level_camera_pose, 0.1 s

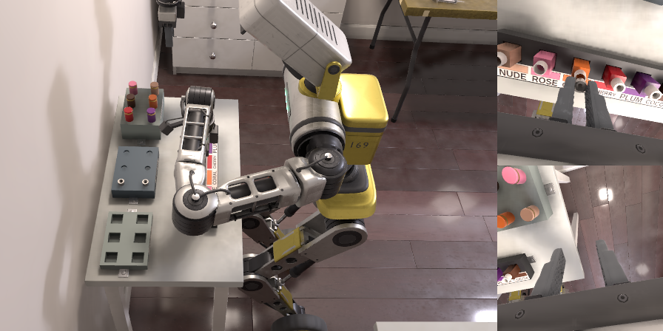R -160 949 1277, 0 100 0, -3 0 100, 40. L -48 1041 892, 0 100 0, -3 0 100, 15. Base. Camera 1153, 6 76 64, 100 -8 0
R460737569500600500497500600040 L488760473500600500497500600015 B500500500

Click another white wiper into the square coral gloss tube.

L488762473500600500497500600000
